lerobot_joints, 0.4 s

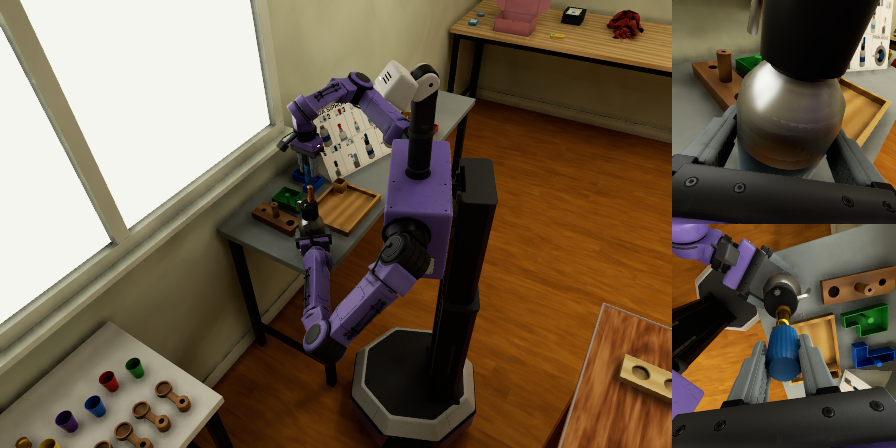R joints 114 47 95 117 -18 -128 -122, 385 -135 350, -1 -1 -100, 88 -48 0, 33. L joints 47 38 92 115 7 12 37, 394 -112 100, 28 -92 -26, -96 -29 0, 88. Torso joints 768. Base. Camera 74 1067 1253, 14 -72 -68, -99 -15 -5
{"right_j1.pos": 114.3, "right_j2.pos": 47.0, "right_j3.pos": 95.0, "right_j4.pos": 117.0, "right_j5.pos": -18.2, "right_j6.pos": -128.5, "right_j7.pos": -121.8, "right_grip.pos": 35, "left_j1.pos": 47.3, "left_j2.pos": 37.6, "left_j3.pos": 92.0, "left_j4.pos": 114.9, "left_j5.pos": 7.3, "left_j6.pos": 11.7, "left_j7.pos": 37.1, "left_grip.pos": 94, "t1.pos": 767.8, "forward.pos": 0.0, "left.pos": 0.0, "turn_left.pos": 0.0}

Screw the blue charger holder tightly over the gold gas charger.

{"right_j1.pos": 107.5, "right_j2.pos": 46.7, "right_j3.pos": 96.1, "right_j4.pos": 119.4, "right_j5.pos": -26.2, "right_j6.pos": -124.9, "right_j7.pos": -122.6, "right_grip.pos": 0, "left_j1.pos": 47.4, "left_j2.pos": 37.6, "left_j3.pos": 91.9, "left_j4.pos": 115.0, "left_j5.pos": 7.3, "left_j6.pos": 11.6, "left_j7.pos": 37.1, "left_grip.pos": 85, "t1.pos": 767.4, "forward.pos": -0.1, "left.pos": 0.0, "turn_left.pos": 0.0}
